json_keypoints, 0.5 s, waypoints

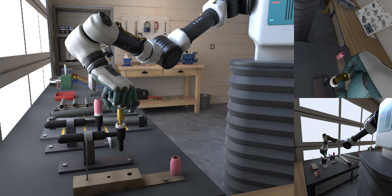R 473 -412 141, 0 0 -100, 0 100 0, 7, tips 18 31 107, 18 61 108, 6 45 63, -10 42 56, -22 41 51. Base. Camera 1029 -102 320, -90 -38 -20, -38 92 0
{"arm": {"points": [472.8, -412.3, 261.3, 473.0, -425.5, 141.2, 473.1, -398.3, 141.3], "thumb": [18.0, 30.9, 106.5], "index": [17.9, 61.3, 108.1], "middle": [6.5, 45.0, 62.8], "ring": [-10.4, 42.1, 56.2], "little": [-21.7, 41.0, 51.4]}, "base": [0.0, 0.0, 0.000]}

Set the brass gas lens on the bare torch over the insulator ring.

{"arm": {"points": [473.1, -412.3, 248.4, 473.3, -422.0, 128.4, 473.3, -402.0, 128.5], "thumb": [16.0, 33.9, 104.5], "index": [19.0, 56.2, 105.4], "middle": [6.5, 45.1, 62.8], "ring": [-10.6, 42.3, 55.8], "little": [-21.7, 42.0, 50.4]}, "base": [0.0, 0.1, 0.000]}
